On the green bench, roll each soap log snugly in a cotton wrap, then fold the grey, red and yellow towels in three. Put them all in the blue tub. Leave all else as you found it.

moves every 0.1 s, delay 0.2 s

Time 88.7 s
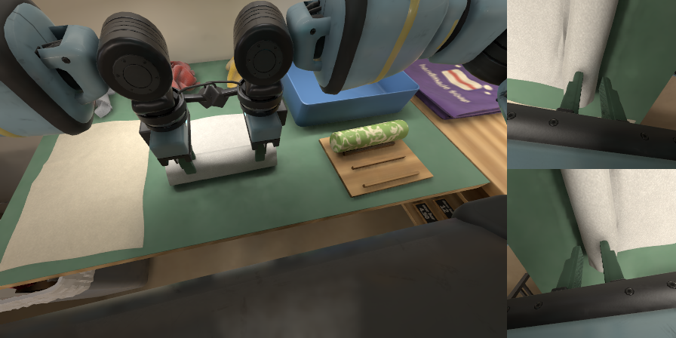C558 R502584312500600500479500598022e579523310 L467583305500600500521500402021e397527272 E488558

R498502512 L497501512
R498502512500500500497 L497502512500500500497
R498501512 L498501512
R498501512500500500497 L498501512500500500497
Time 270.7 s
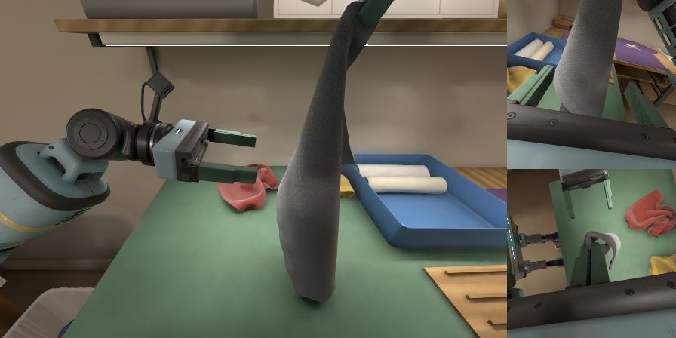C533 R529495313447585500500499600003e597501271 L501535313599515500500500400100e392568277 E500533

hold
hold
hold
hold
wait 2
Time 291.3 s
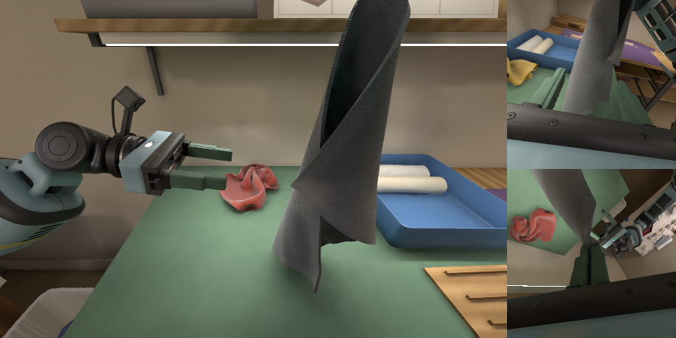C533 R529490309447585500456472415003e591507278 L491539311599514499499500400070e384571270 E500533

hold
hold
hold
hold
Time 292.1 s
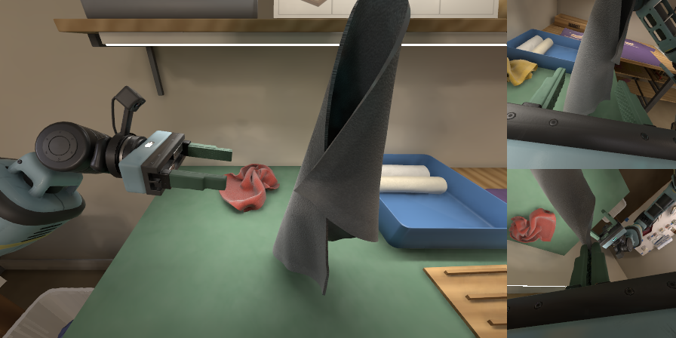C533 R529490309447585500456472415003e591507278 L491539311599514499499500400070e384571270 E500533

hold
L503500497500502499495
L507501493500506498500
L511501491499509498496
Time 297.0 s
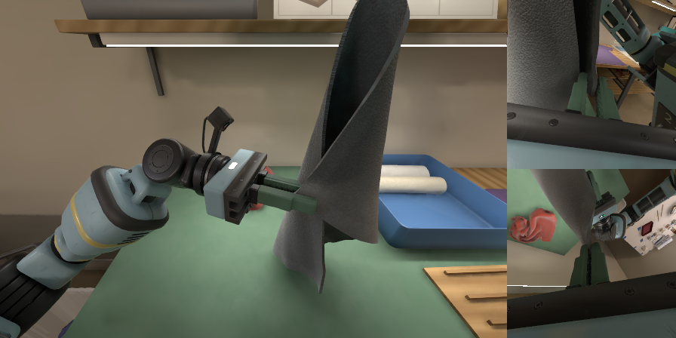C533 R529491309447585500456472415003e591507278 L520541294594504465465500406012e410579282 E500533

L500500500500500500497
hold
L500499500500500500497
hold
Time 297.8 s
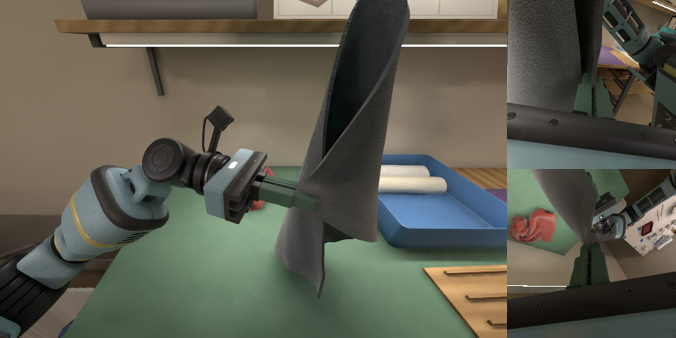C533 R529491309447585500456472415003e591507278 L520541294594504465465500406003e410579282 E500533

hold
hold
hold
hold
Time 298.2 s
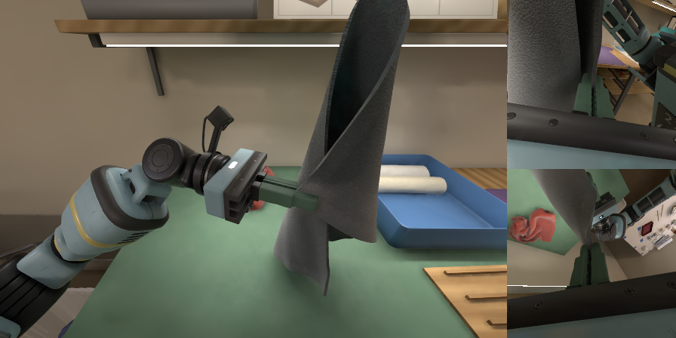C533 R529491309447585500456472415003e591507278 L520541294594504465465500406003e410579282 E500533

hold
hold
hold
hold
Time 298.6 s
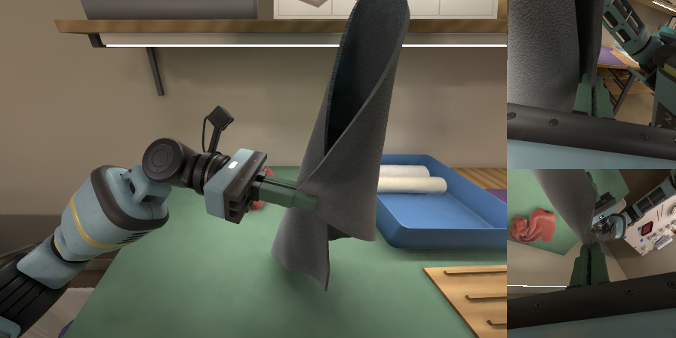C533 R529491309447585500456472415003e591507278 L520541294594504465465500406003e410579282 E500533

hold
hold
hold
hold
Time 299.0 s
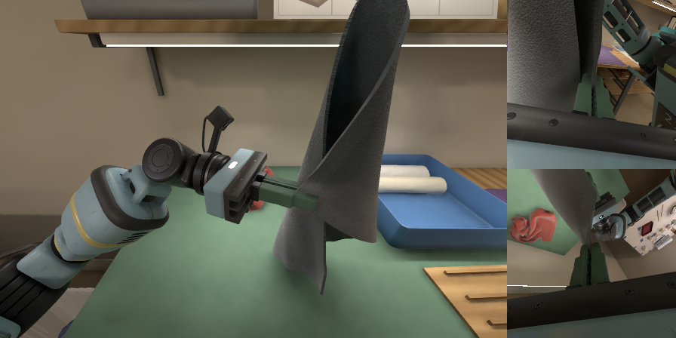C533 R529491309447585500456472415003e591507278 L520541294594504465465500406003e410579282 E500533

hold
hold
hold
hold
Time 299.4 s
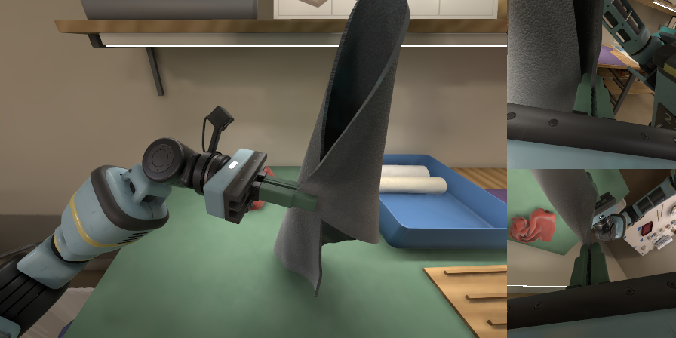C533 R529491309447585500456472415003e591507278 L520541294594504465465500406003e410579282 E500533

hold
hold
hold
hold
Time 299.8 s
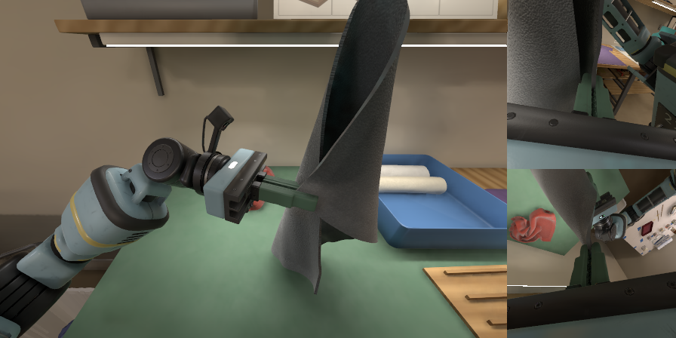C533 R529491309447585500456472415003e591507278 L520541294594504465465500406003e410579282 E500533

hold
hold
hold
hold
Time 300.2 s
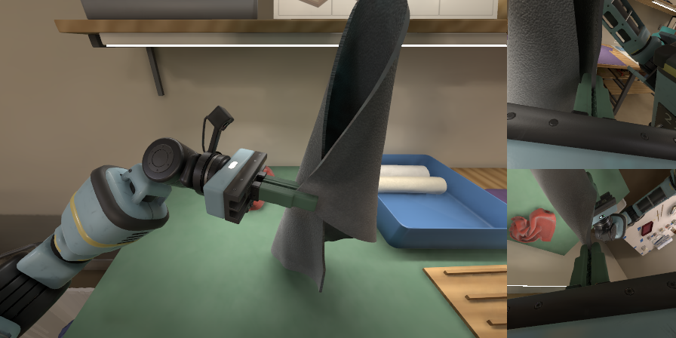C533 R529491309447585500456472415003e591507278 L520541294594504465465500406003e410579282 E500533

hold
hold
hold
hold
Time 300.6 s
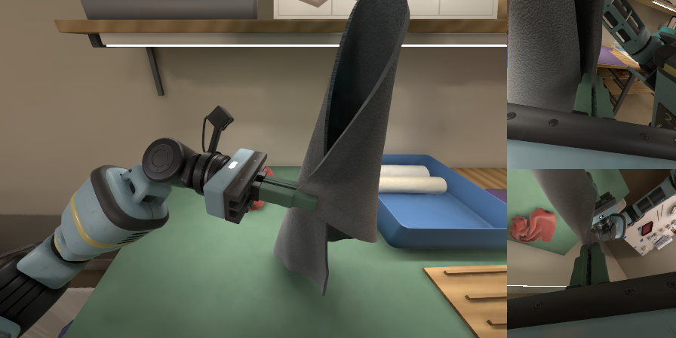C533 R529491309447585500456472415003e591507278 L520541294594504465465500406003e410579282 E500533

R500500500499502500500 L497500500500499501500
R500500500497505500500 L495499501501499502500
R500500500496506500500 L494498501501499503500
R500500501496506500500 L494498501501499503500
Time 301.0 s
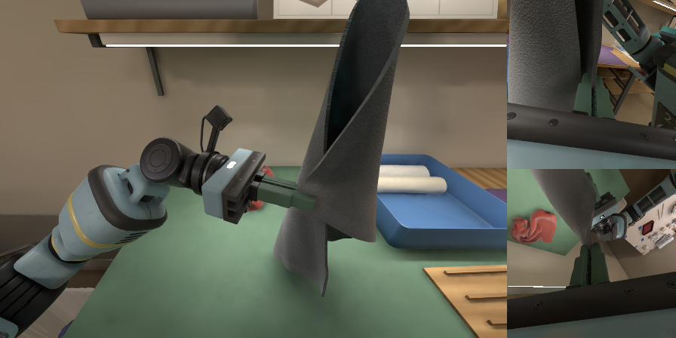C533 R529491309447585500452470417003e591507278 L519541294594505466466500406003e409578282 E500533

R500500502495508500500 L493498500501499503500
R500500501495509500500 L492497501501499504500e491488501
R500501501494510500500 L491497501502499505500e490485501
R500501502493511500500 L490496501502499505500
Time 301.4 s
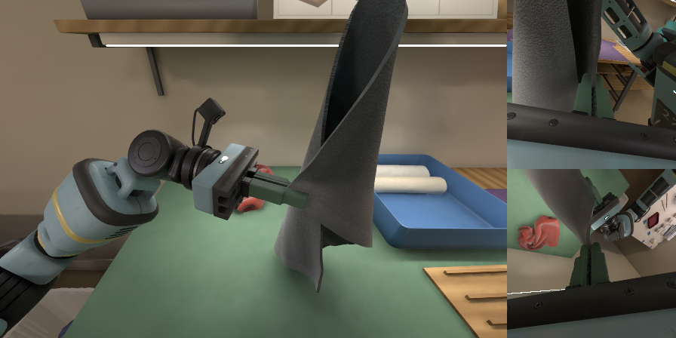C533 R529491309447585500443465426003e591506278 L516540294594510468468499405003e406574282 E500533

R500501502493511500500 L489496501502499505500
R500501502492512500500 L489496502502499506500
R500501502492514500500e503497497 L488495502502499506500
R501501503491514500500 L488494503502498507500
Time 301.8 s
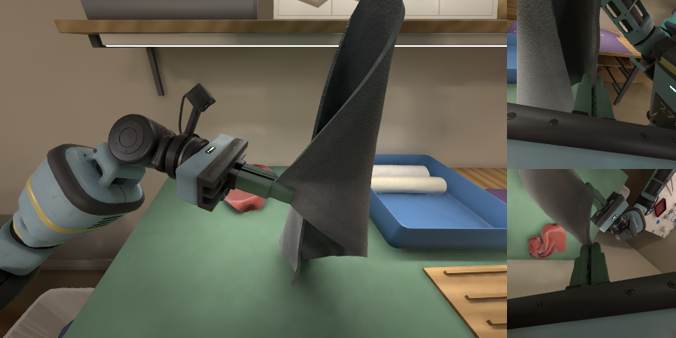C533 R529491310447585500432457440003e592506278 L512538295593519470469500405003e402569282 E500533

R501501503491515500500 L487494503502498507500
R500502503491515500500 L487495503502498507500
R500502503491515500500 L487494504502498507500
R500502503490515500500 L488493504502498507500
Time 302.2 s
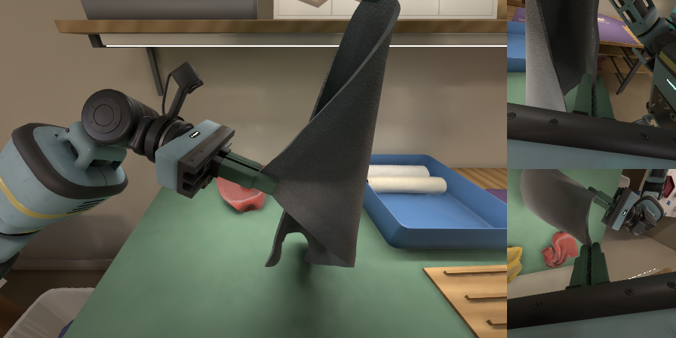C533 R529492311447585500421451463003e592506277 L506536296592529473472500404003e398562282 E500533

R500501503491515501500 L488493504502498507500
R500501503491515501500 L488493504502498506500
R500502504491515500500e502497497 L488493505502497506500
R500502504492515500500e503497496 L487493506503497506500e493482497
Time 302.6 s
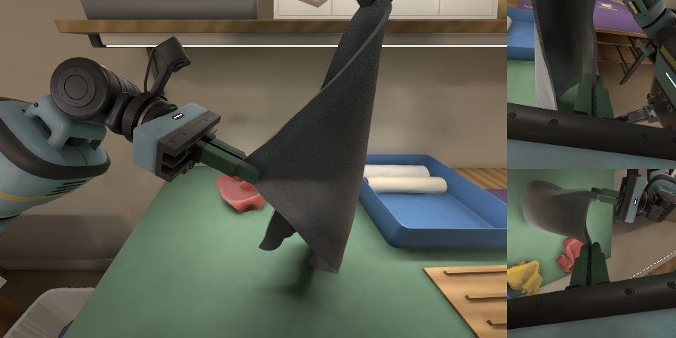C533 R529493313446584500416447489003e593506277 L501532298589539477475500403003e395555282 E500533

R500502504492516501500e504499498 L487492507503497507500
R500503504492515501500e503500499 L487492508502496507500
R500503504492515501500 L488492509502496506500
R500503504491516500500 L488492510503497506500
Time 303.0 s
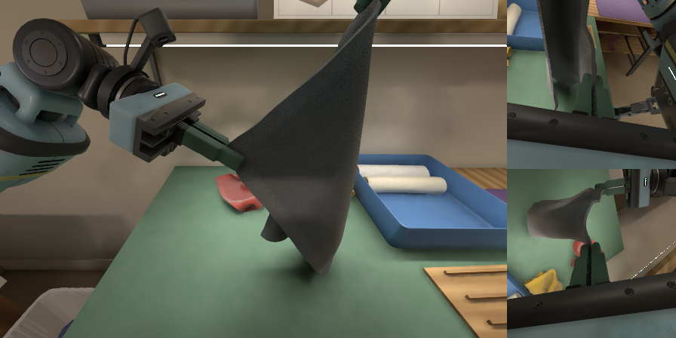C533 R529494314446584502417447515003e594505276 L495529301586549483480501402003e393548281 E500533

R500502505491516500500 L488491511503497506500
R500503505492515501500 L488491510503497506500
R500503505492515501500 L489490511503497507500
R500503504492515501500 L490490511502497507500
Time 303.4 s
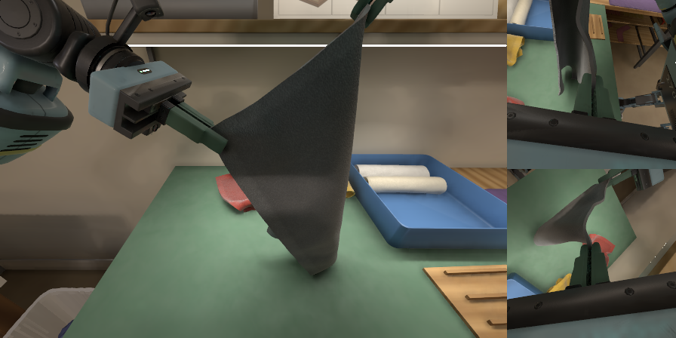C533 R529495316446584504424449540003e595505275 L490525305582557489484504401003e392542280 E500533

R500503504492515501500 L491490511502496506500
R500504505491515500500e502498497 L491490511503496506500
R500504505491515501500 L492489511503497507500
R500503505492516502500 L492489511502497507500
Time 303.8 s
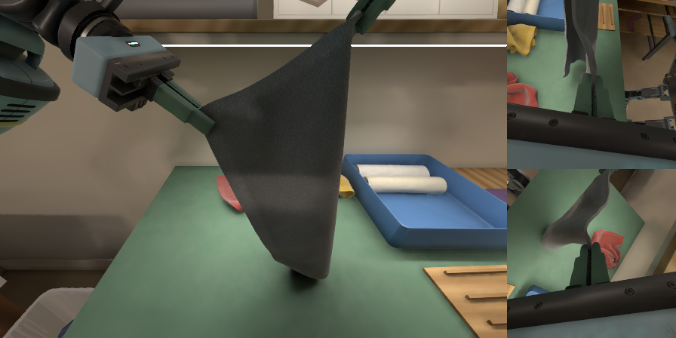C533 R529497318447585506436456563003e595505275 L485521310576565495489506401003e394535280 E500533

R501504505492516502500 L493489511502496506500
R501504505492515501500 L494488511502497506500
R500504506492515501500 L494487511502497506500
R500503506492515502500 L494488512502497506500
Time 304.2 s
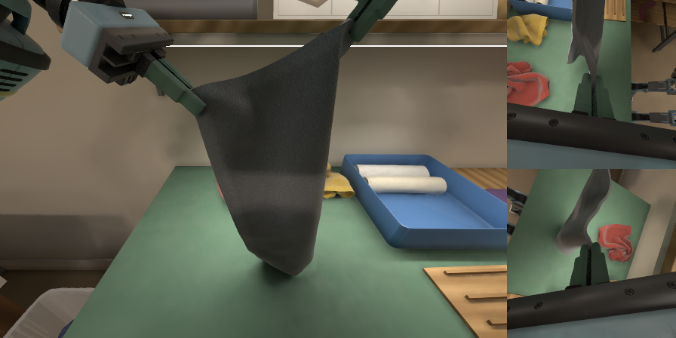C533 R529499321447584508454463581003e597505275 L482516314570572500492508401003e397528281 E500533

R500503505492514502500 L495488511502497506500
R500504505493513502500 L495488510502497506500
R500504505494512501500e502498497 L496489510502497506500
R500503504494512501500 L496490510502497505500
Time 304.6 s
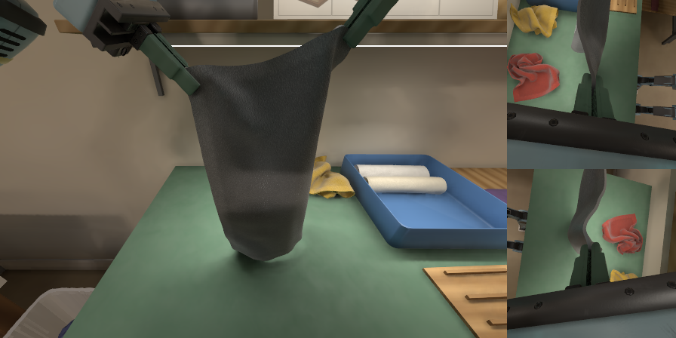C533 R529500323446584509473472592003e597506275 L480510319563578505495510401003e402521281 E500533

R500502503494511501500 L497490509502498504500
R500503504495509501500 L497490508502498504500
R500503504495508501500 L498492507501498504500
R500503503496508501500 L498493507501498503500
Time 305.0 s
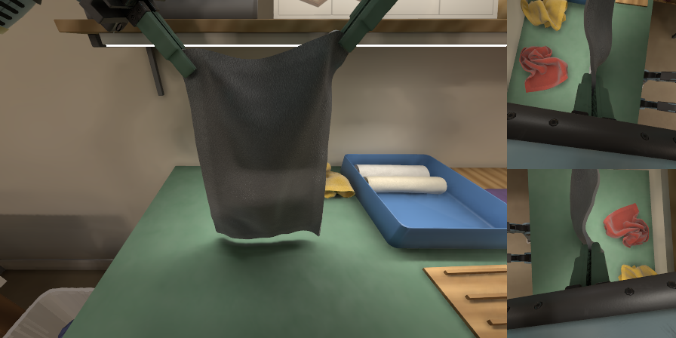C533 R529501325447584511488480597003e597505274 L478506323557582509498512401003e407515281 E500533

R500502503497507501500 L499493506501498502500
R500501502497506501500 L499494505501498502500
R500501501
hold
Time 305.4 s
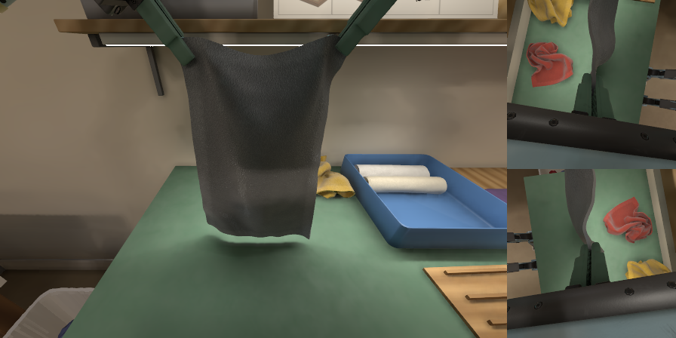C533 R529502326447584512499485599003e598505274 L478503326553584511500513401003e410512281 E500533

hold
hold
hold
hold
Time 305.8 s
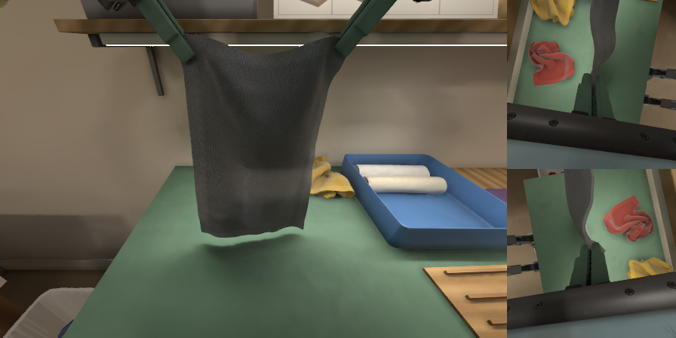C533 R529502326447584512500486599003e598505274 L478503326553584512500513401003e410511281 E500533

hold
hold
hold
hold
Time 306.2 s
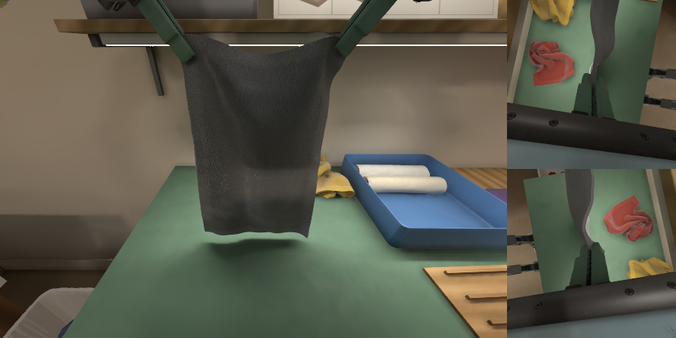C533 R529502326447584512500486599003e598505274 L478503326553584512500513401003e410511281 E500533

hold
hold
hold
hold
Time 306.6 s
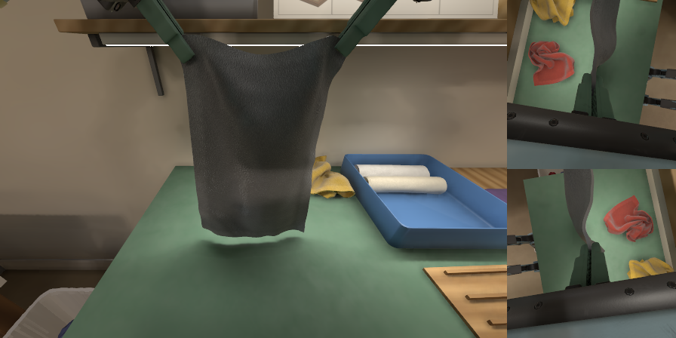C533 R529502326447584512500486599003e598505274 L478503326553584512500513401003e410511281 E500533

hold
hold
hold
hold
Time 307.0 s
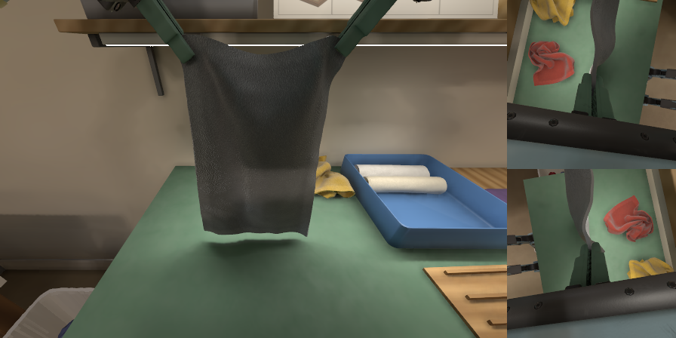C533 R529502326447584512500486599003e598505274 L478503326553584512500513401003e410511281 E500533

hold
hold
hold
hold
